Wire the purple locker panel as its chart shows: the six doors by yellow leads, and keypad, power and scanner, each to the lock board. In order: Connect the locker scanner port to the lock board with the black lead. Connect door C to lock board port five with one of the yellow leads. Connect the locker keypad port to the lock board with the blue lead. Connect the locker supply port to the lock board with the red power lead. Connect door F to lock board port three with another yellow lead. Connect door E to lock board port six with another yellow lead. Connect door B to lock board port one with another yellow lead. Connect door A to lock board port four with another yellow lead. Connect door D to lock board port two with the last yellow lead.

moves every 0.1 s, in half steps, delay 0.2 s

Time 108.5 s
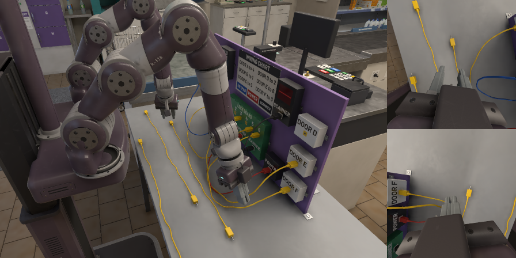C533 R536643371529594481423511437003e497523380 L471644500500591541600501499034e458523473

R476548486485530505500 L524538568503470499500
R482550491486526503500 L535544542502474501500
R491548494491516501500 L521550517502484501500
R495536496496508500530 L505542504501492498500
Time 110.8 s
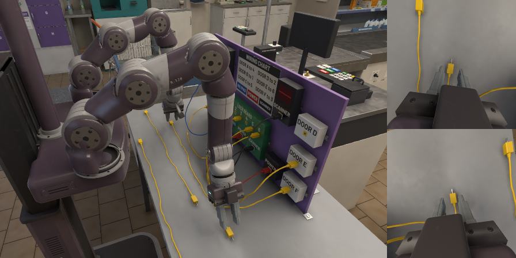C533 R527661365515591461407500464033e508540386 L472660522487591540595500531034e465540491

R498516499 L498516499
R498514499 L498514499
R498514499 L496516499
R498516499 L498516499
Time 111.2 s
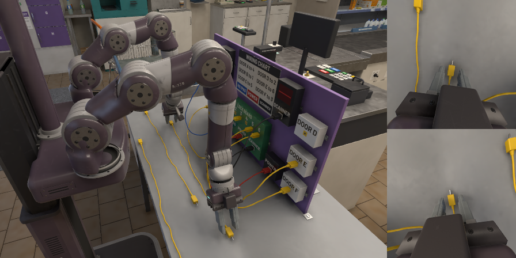C533 R527665364515591460407499464033e509543386 L472664522487591540595500531034e466544492

R498516499 L498514499
L498508499
R498508499 L498508499500500500500
hold
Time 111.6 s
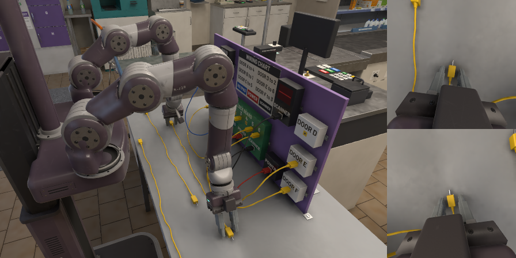C533 R527667364515591460407500464033e510546386 L472667522487591540595500531034e467547493

hold
R498504499 L498504499
R498502499500500500467 L498502499500498500466
R498500499 L496500499
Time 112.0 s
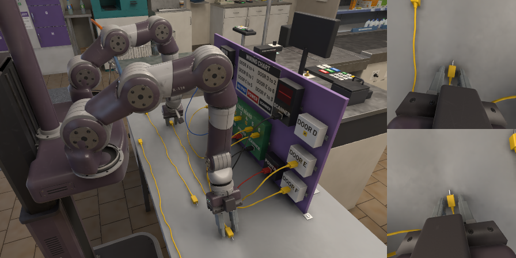C533 R527667364515591460407500464033e510546386 L472667522487591540595499531034e468547493

hold
L497500501
R497496501 L498496499
R497470507503498499500 L500478496500502500500
R495440517506496496500 L500458489498504499500
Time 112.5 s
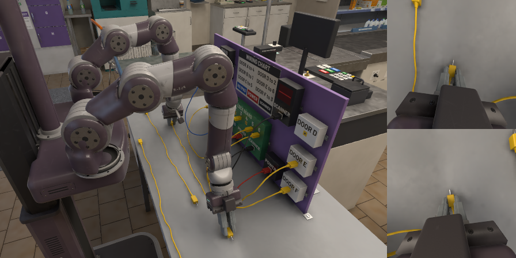C533 R527667364515591460407500464016e510546386 L471667522487591540595500532016e467547493

R490420535513488494500 L496450483494514500500
R489412549520480493500 L487452480489522500500
R491410561521476491500 L468464478485524500500
R493412566522474489500 L452470481482524501500
